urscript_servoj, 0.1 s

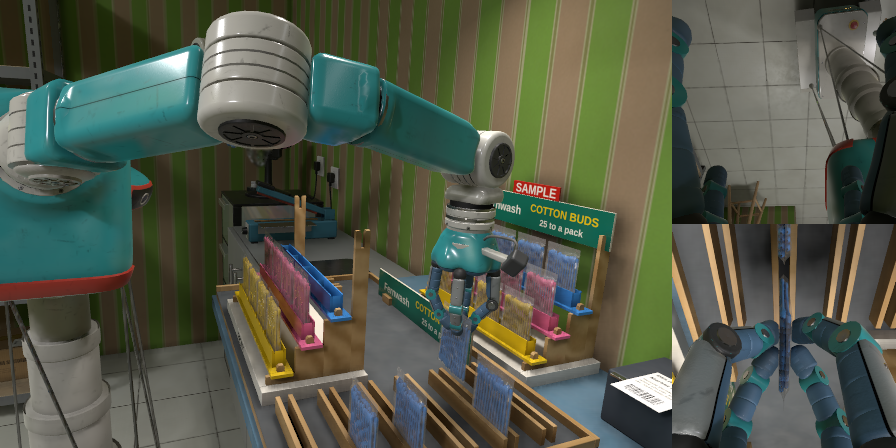R joints 87 78 -97 75 -72 76 61, 504 -504 127, -1 0 -100, -64 77 0, 10, tips 0 -11 124, 13 0 124, 0 12 123, -12 0 123. L joints 97 80 -58 122 -59 103 18, 332 269 322, 0 0 -100, 62 -78 0, 126, tips 0 73 123, 73 0 123, 0 -73 123, -73 0 123. Torso joints 440. Base. Camera 108 -936 372, 43 88 -21, 90 -43 3
servoj([1.5153, 1.3658, -1.6872, 1.3121, -1.2617, 1.3190, 1.0692]) # right
rq_move(235) # right
set_thumb([0.000, -0.011, 0.124]) # right
set_index([0.013, 0.000, 0.124]) # right
set_middle([0.000, 0.012, 0.123]) # right
set_ring([-0.012, 0.000, 0.123]) # right
servoj([1.6879, 1.3982, -1.0124, 2.1347, -1.0313, 1.7915, 0.3076]) # left
rq_move(0) # left
set_thumb([0.000, 0.073, 0.123]) # left
set_index([0.073, 0.000, 0.123]) # left
set_middle([0.000, -0.073, 0.123]) # left
set_ring([-0.073, 0.000, 0.123]) # left
set_torso([0.440])
set_base([0.000, 0.000, 0.0000])

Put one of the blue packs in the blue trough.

servoj([1.6002, 1.3973, -1.6788, 1.3681, -1.2552, 1.4001, 1.1171]) # right
rq_move(255) # right
set_thumb([0.000, -0.006, 0.120]) # right
set_index([0.005, 0.000, 0.119]) # right
set_middle([0.000, 0.005, 0.119]) # right
set_ring([-0.006, 0.000, 0.120]) # right
